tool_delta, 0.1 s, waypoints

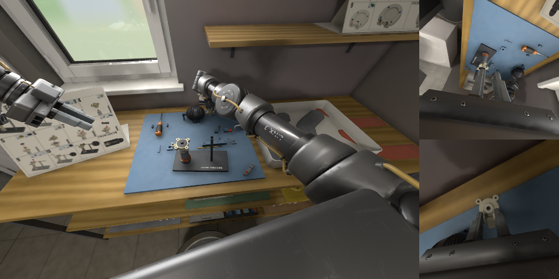R 5 529 703, 5 91 42, 99 0 -12, 23. L -349 272 295, 54 83 16, -28 0 96, 18. Base. Head -16 50. Camera 1400, 0 76 65, 100 0 0

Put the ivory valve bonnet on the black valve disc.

R506500486500499501493 L500500500500500501500 B500500500 E503500
